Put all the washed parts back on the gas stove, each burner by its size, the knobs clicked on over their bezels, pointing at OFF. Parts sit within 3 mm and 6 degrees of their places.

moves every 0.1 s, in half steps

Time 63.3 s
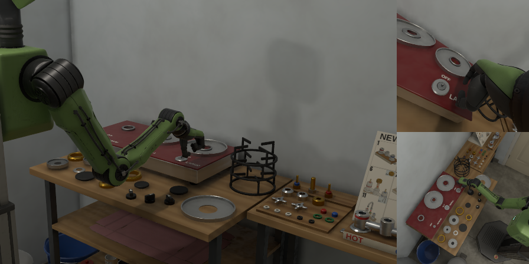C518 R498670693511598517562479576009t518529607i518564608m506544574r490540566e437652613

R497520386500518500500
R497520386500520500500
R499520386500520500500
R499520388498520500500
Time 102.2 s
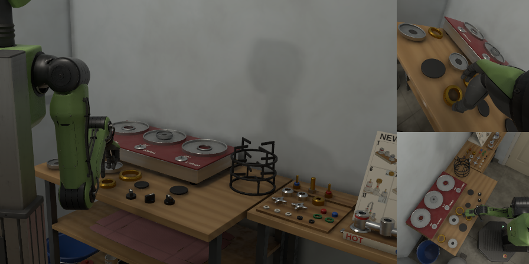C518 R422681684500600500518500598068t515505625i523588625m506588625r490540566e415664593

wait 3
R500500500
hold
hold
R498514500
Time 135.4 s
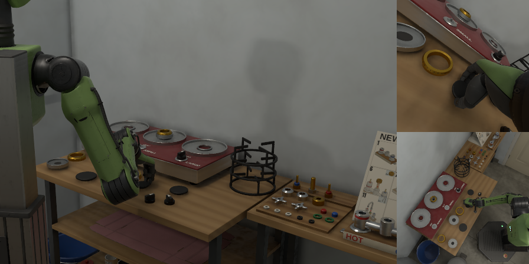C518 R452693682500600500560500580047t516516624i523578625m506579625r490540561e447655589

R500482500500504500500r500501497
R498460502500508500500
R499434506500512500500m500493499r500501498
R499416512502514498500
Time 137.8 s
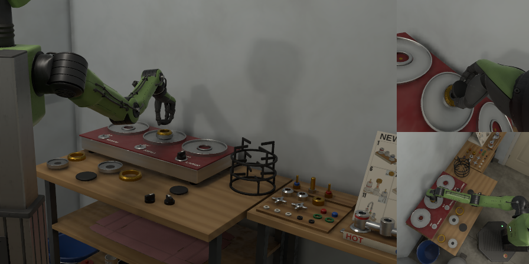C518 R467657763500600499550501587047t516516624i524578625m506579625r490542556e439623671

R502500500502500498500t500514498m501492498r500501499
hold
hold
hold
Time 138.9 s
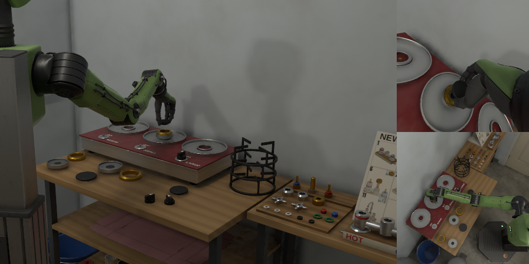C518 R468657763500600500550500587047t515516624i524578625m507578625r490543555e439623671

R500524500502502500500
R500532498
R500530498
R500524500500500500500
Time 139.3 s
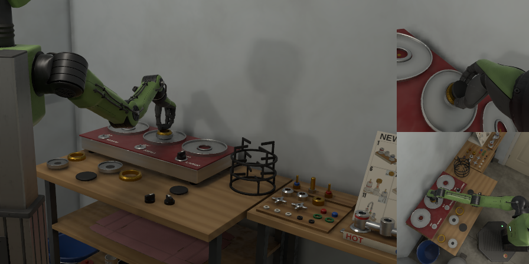C518 R468663762500600501550499586047t515516624i524578625m507578625r490543555e439625670

R498518500t501511498i499495499m500495499
R498508500t500504500i500498500m500498500
R500504498t500499500i500501500m500501500
Rt500498500i500502500m500502500
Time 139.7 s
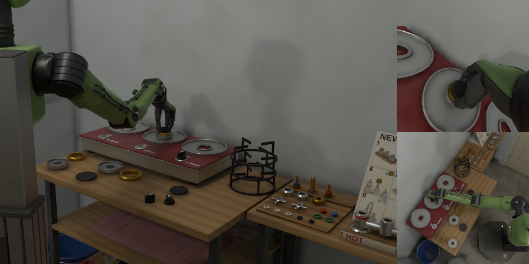C518 R468665763500600501550499587050t515515624i524579625m507579626r490543555e439626669

R500500500t500497500i500503500m500503500
Rt500496500i500504500m500504500
Rt500496500i500504500m500504500r500498504
Rm500502500r500497506
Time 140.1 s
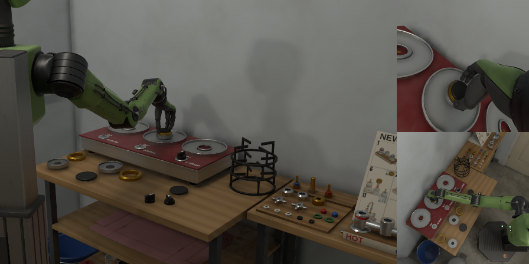C518 R468665763500600501550499587058t515511624i524583625m507584626r490542556e439626669

Rr500497507
R500498500r500499506
R500482500r500500504
R498464498r500501503
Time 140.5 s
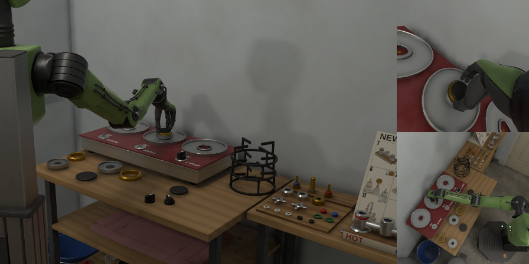C518 R468664763500600501550499587060t515509624i524584625m507584625r490540564e439625670

R483452488500498498500
R467454473498494498500t500496500i500504500m500504500r500500501
R447470455498490496500t500488500i500512500m500512500
R434484444500486496500t500480499i500516500m500520500
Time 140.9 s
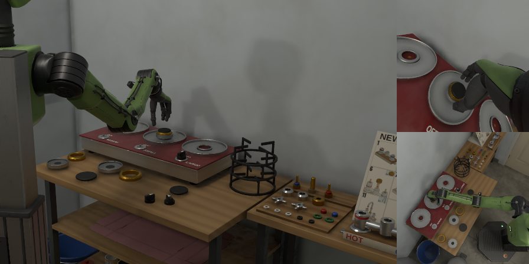C518 R462655757502600501547499588070t515505625i524590626m507590626r490540566e438630666

R423498435500482496500t500483499i500513500m499517500
R419502432500478496500i500509498
R417504430500476496500
R417504430502474496500
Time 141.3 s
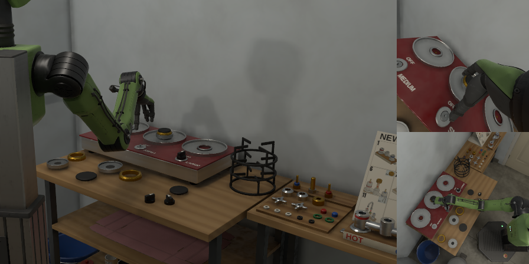C518 R448655745505600502536497593096t515488623i524603625m506606626r490540566e432643656

R417506430502472496500
R417508430500472496500
R417514430500470498500
R421524431502472498500
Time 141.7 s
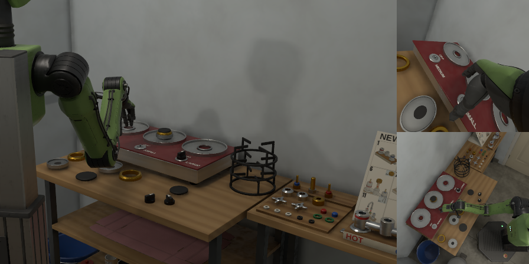C518 R429657729508600504514495599096t515488623i524601626m506606626r490540566e422653645

R434548442502474498500
R449570455500480500500
R469582473498488500500
R485578489
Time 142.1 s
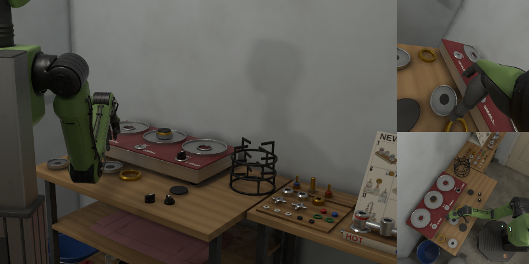C518 R419669719508599506499494600096t515488623i524601626m506606626r490540566e414660630

R494562499
R498542500
R500520500
hold
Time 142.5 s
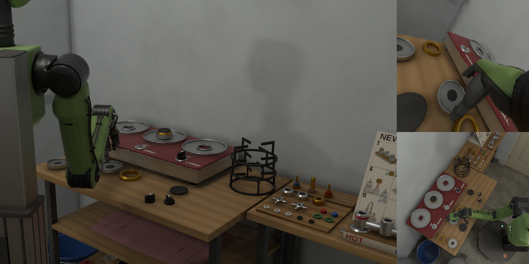C518 R418679719508600506499494600096t515488623i524601626m506607626r490540566e413662626

hold
hold
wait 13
R500514500
R500530500
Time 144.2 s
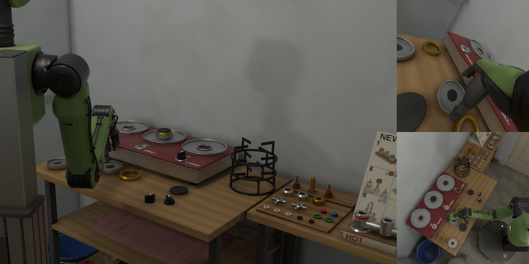C518 R418680719508600506499494600096t515488623i524601626m506607626r490540566e413662626

R500542498
R500546498
R500542498
R500530500t500509502i500499500m500496500
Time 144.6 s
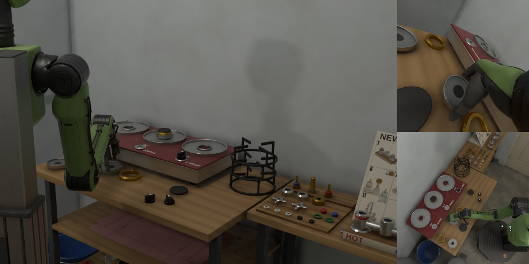C518 R418689719508600506499494600096t515488623i524601626m506607626r490540566e413663622

R500518500t500510502i500498500m500495500
Ri500503499
Rt500502501m500496500
R500504500m500496500
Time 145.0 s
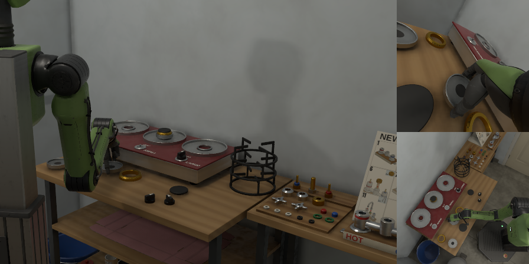C518 R418690719508599506499494600094t515493624i524601626m506602626r490540566e412663622

Rm500496499
Rt500509502i500499500m500499500
Rt500521503i500494502m500494501r500500497
Rt501532502i499488503m500488501
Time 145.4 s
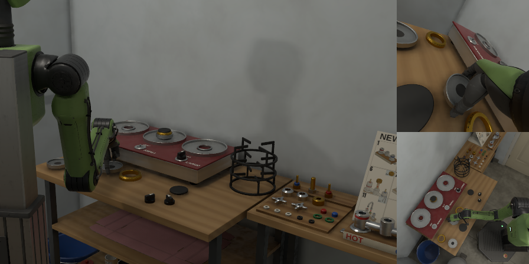C518 R418691719508600506499494600092t515494625i524601626m506600625r490540565e412663622

Rt501532501i499487503m500485500r500500497
Ri499485503m500484500r500500497
Rt501529501r500500497
Rr500500497
Rr500501497
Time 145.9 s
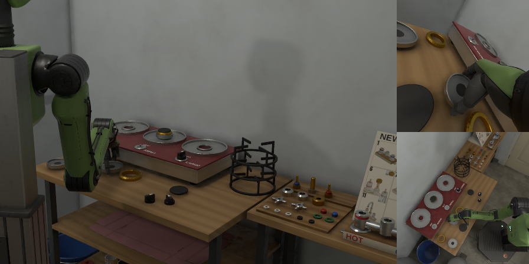C518 R418691719508600506499494600090t515496625i524602626m506601625r490540560e412663622

hold
R500492500r500501498
R500474500
R495458492r500501498
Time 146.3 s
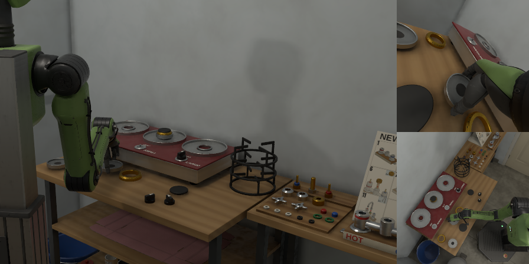C518 R418689719508600506499494600090t515496625i524601626m506601625r490542557e412663622

R490450477502498500500
R487460467500496500500
R487478467500496500500
R492492479
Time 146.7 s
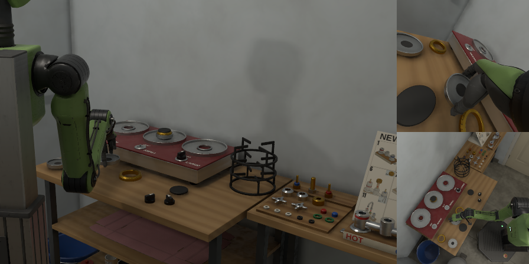C518 R416681713508599507497494600090t515496625i524601626m506601625r490542556e411663620

R497498490
hold
hold
B500500495
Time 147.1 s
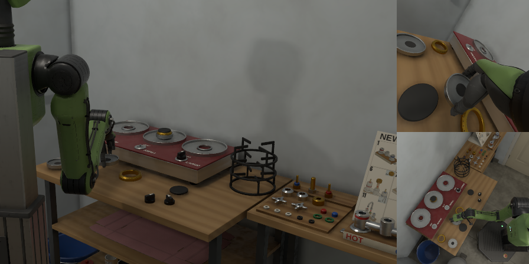C518 R415681712507600507497494600090t515496625i524601626m506601625r490542556e410663618

B500500482
B500500462
R502498498t500528501m501484500r500501500 B500500446
B500500439
